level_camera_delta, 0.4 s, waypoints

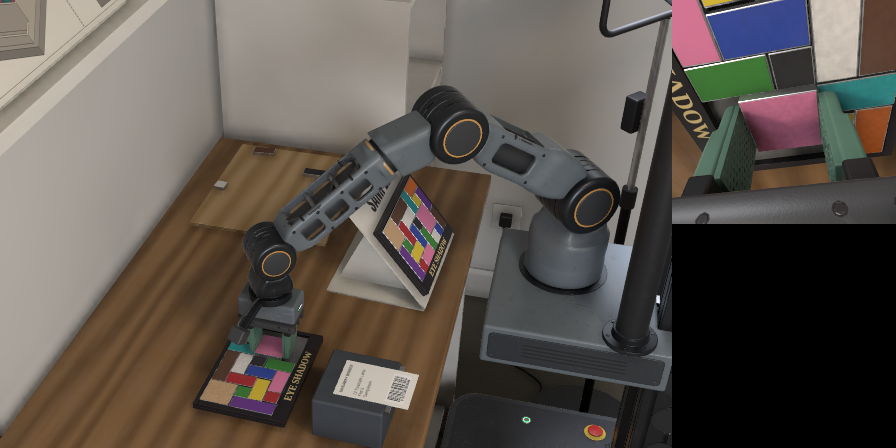R -100 1083 1219, -1 100 0, -96 -1 28, 46. Base. Camera 1111, 0 57 82, 100 -1 0

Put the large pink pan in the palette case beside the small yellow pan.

R501500501500500500515
